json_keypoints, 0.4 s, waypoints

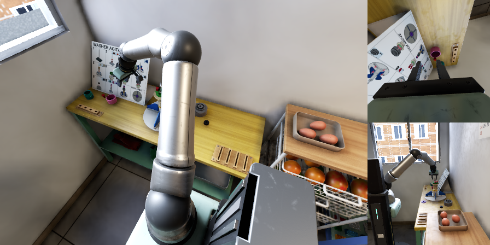R 538 -443 179, 49 -7 -87, 16 99 1, 39. Camera -37 80 712, 25 -58 -77, -92 -40 0
{"arm": {"points": [478.7, -434.1, 283.3, 533.0, -471.8, 179.0, 542.5, -413.7, 179.5]}}

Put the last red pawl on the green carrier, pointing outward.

{"arm": {"points": [612.5, -426.7, 233.2, 662.7, -470.7, 129.2, 678.2, -413.9, 129.3]}}
